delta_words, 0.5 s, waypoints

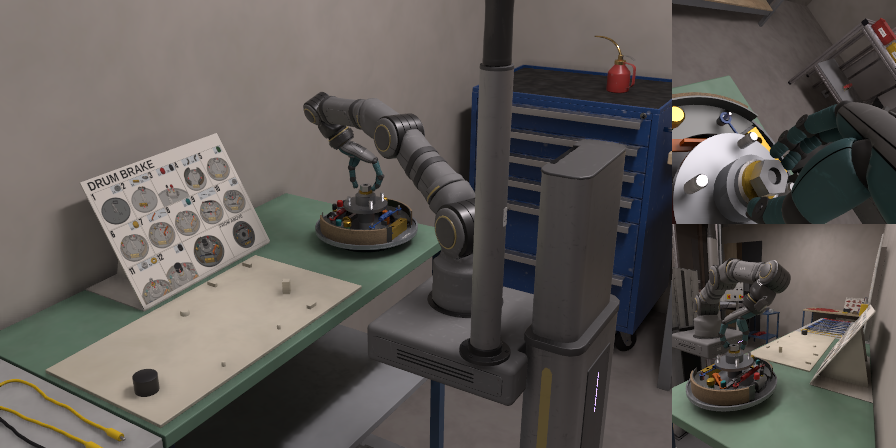R 49 685 1892, 0 100 0, 94 0 -34, 35, tips 13 16 105, 20 63 105, 6 63 105. Base. Camera 1689, -1 38 92, 100 3 0

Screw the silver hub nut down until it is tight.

R right 1 near 1 ccw 67 tipleft 1t500499500i500500500m500500500 B500500500
